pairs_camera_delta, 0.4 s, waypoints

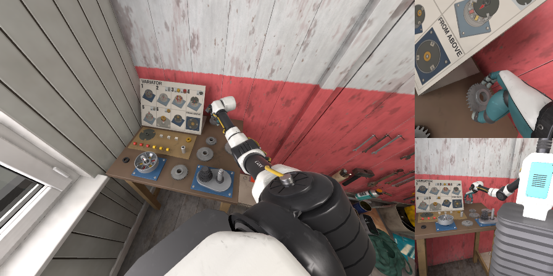R 55 -122 923, -1 64 77, -33 -72 61, 70, tips 15 4 124, 24 89 126, 6 89 125, -10 42 56, -22 42 51. Base. Head -36 48. Camera 1490, 1 -66 -75

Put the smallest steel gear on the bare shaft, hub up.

position x=-1 y=-1 z=+2 rotation rx=-0.1 ry=+0.0 rz=-0.1 grip=-15 thumb thumb_x=+2 thumb_y=+32 thumb_z=-3 index index_x=-1 index_y=-15 index_z=-1 middle middle_x=+0 middle_y=-16 middle_z=-3 ring ring_x=+0 ring_y=+0 ring_z=+0 little little_x=+0 little_y=+0 little_z=+0 | base forward=-37 left=+5 turn_left=+0.8
